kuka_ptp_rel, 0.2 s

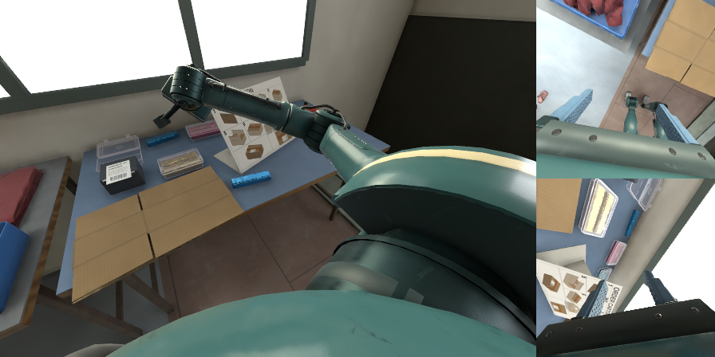R joints 73 41 -60 95 27 -80 -72, 660 -265 301, 82 -23 -52, 56 54 63, 65. L joints 117 52 -102 95 107 -98 42, 469 276 308, 0 0 -100, 0 -100 0, 110. Torso joints 354. Base. Head -43 43. Camera 90 -56 538, 53 -50 -68, -68 -73 0

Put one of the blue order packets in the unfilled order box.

R: PTP_REL {A1 1.64, A2 -0.79, A3 5.34, A4 -4.96, A5 9.90, A6 -11.98, A7 5.45}
